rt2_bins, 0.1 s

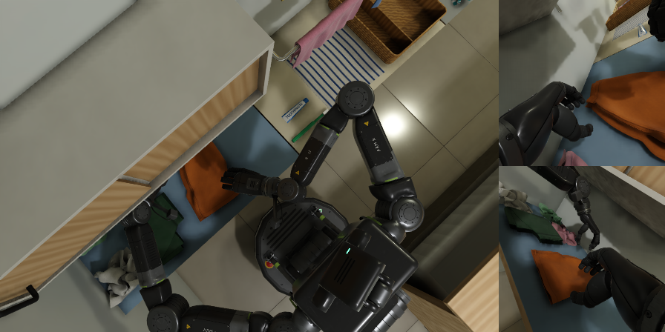R 437 42 100, 32 21 -93, 78 50 38, 50, tips 15 14 125, 21 79 125, 4 79 125, -13 80 122, -28 81 110. L 641 154 84, 15 -27 -95, -46 83 -31, 45, tips 15 -17 124, 21 -77 125, 4 -77 125, -12 -77 121, -28 -79 109. Base. Camera 361 56 1179, 8 -9 -99, -71 -70 0

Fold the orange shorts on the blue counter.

0 128 128 128 128 128 128 122 128 128 128 128 128 128 128 128 128 128 128 128 128 128 128 128 128 128 128 128 128 133 128 128 128 128 128 128 128 128 128 128 128 128 128 128 128 128 128 128
